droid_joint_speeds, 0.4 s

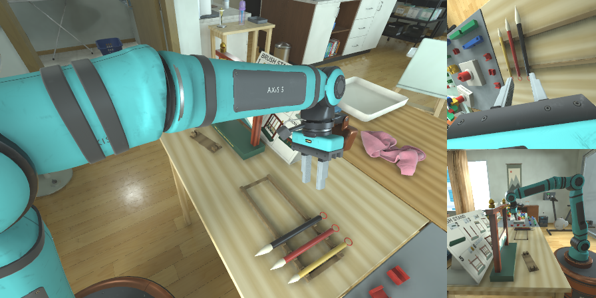R joints 15 9 96 -22 88 13, 654 -244 156, -30 -31 -90, 35 84 -41, 33. Camera 250 -283 571, 58 47 -67, 62 -78 -1

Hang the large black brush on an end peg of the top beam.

[0.07, 0.07, 0.21, -0.05, -0.17, 0.11, 0.70]
